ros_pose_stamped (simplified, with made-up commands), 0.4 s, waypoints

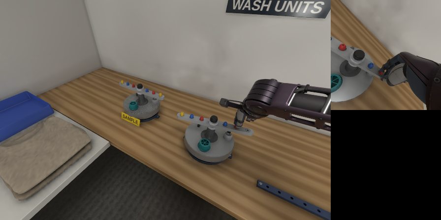R 566 19 178, 0 0 -100, 100 9 0, 3, tips 13 32 103, 21 50 107, 4 46 105, -8 35 53, -18 33 48. Base. Camera 124 43 539, 66 40 -63, 52 -85 0
pose: {position: {x: 0.5660, y: 0.0194, z: 0.1784}, orientation: {x: -0.676, y: -0.737, z: -0.001, w: 0.001}}
gripper: {position: 0.0030}
thumb: {thumb_x: 0.0127, thumb_y: 0.0325, thumb_z: 0.1031}
index: {index_x: 0.0212, index_y: 0.0499, index_z: 0.1067}
middle: {middle_x: 0.0042, middle_y: 0.0462, middle_z: 0.1048}
ring: {ring_x: -0.0085, ring_y: 0.0347, ring_z: 0.0528}
little: {little_x: -0.0176, little_y: 0.0331, little_z: 0.0482}
base: {forward: 0.0000, left: 0.0000, turn_left: 0.000}

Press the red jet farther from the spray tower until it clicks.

pose: {position: {x: 0.5704, y: 0.0199, z: 0.1806}, orientation: {x: -0.559, y: -0.829, z: 0.000, w: 0.002}}
gripper: {position: 0.0202}
thumb: {thumb_x: 0.0116, thumb_y: 0.0236, thumb_z: 0.1035}
index: {index_x: 0.0212, index_y: 0.0559, index_z: 0.1057}
middle: {middle_x: 0.0042, middle_y: 0.0552, middle_z: 0.1061}
ring: {ring_x: -0.0085, ring_y: 0.0347, ring_z: 0.0549}
little: {little_x: -0.0177, little_y: 0.0332, little_z: 0.0500}
base: {forward: 0.0002, left: 0.0000, turn_left: 0.000}
